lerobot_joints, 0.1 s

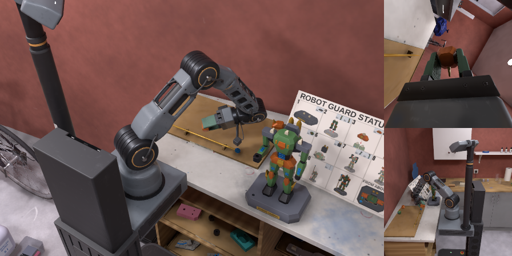R joints 26 43 100 26 108 -109, 370 -66 148, -60 75 -26, -57 -18 80, 35. Torso joints 580. Base. Camera -615 -714 1121, 62 45 -64, 56 -83 -4
{"j1.pos": 26.2, "j2.pos": 43.5, "j3.pos": 100.0, "j4.pos": 25.7, "j5.pos": 108.0, "j6.pos": -108.6, "grip.pos": 38, "t1.pos": 580.3, "forward.pos": 0.0, "left.pos": 0.0, "turn_left.pos": 0.0}

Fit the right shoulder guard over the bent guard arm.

{"j1.pos": 28.2, "j2.pos": 35.7, "j3.pos": 102.4, "j4.pos": 22.8, "j5.pos": 105.1, "j6.pos": -111.3, "grip.pos": 25, "t1.pos": 580.5, "forward.pos": 0.1, "left.pos": 0.0, "turn_left.pos": 0.0}
